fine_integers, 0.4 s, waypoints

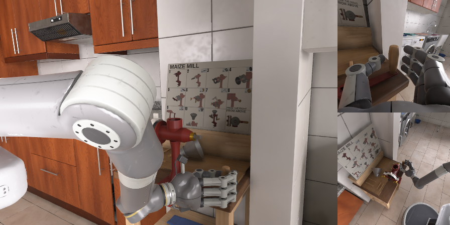R 623 -295 53, 90 -44 0, -44 -90 0, 46, tips 0 -36 176, 30 34 178, 0 33 178, -30 33 178. Base. Camera 10 -628 389, 73 66 -18, 66 -75 -4
62271,-29520,5299,19691,-4489,19717,4567,0,-3581,17582,3034,3370,17828,0,3316,17822,-3034,3303,17823,0,0,0

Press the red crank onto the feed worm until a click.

62256,-29520,5304,19695,-4492,19714,1713,0,-2075,17585,3034,1675,17836,0,1622,17831,-3034,1609,17832,2,0,-3
